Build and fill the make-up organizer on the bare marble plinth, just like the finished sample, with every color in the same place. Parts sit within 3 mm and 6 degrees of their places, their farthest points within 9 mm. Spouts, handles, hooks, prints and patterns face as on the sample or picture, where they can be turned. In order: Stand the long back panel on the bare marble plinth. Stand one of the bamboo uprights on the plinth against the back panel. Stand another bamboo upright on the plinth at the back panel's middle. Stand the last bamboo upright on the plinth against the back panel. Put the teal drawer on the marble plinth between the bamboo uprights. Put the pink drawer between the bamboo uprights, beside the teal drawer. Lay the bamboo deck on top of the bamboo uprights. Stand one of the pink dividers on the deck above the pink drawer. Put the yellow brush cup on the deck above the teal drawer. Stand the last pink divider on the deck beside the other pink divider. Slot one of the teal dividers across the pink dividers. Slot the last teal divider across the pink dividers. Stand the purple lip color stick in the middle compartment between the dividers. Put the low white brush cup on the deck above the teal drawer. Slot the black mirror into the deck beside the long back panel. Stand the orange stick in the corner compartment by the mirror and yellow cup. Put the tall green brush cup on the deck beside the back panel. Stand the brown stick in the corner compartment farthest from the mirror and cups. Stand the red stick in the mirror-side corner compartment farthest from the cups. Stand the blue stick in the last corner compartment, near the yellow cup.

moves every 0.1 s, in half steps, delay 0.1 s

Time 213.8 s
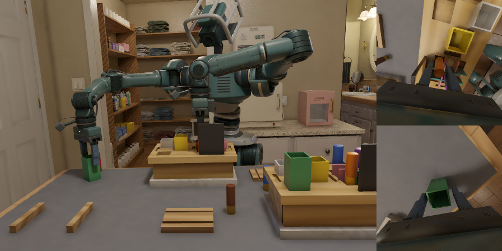C511 R410576484500600500426500567062e415506558 L507553472499600500508500600031e582484467

R500498500500500500460
R500498500500500500460
hold
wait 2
R500500500500500500460
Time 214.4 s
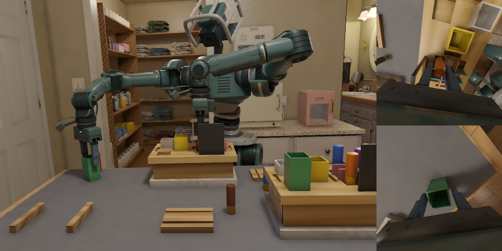C511 R410575484500600500426500567050e415505558 L507553472499600500508500600031e582484467

R500500500500500500460
R500500500500500500490
R500500500500500500490
R500500500500500500490
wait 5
R500474500 L501466502
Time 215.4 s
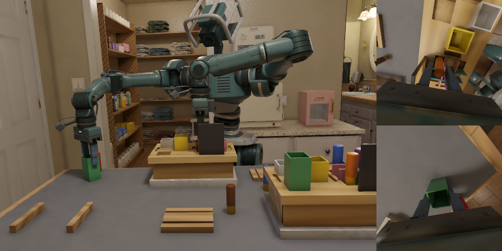C511 R410575484500600500426500567043e415505558 L507553472499600500508500600031e582484467

R504446499500498500500 L500430500500500500510
R525422497500492500500 L501404494
R549418492500486500500 L504402485
R573426485497480500500e509460491 L514430451
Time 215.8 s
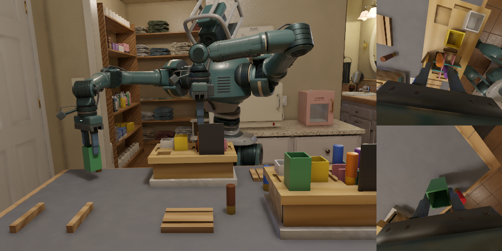C511 R415561484499600500423500564043e415499558 L507535471498600500508500600041e584477469

R588440481497474500500e514464485 L521472416
R596448480497472500500e518470480 L527508397
R598450479496472498500e521472475 L527530394
R598450481496472498500e523476474 L527544397
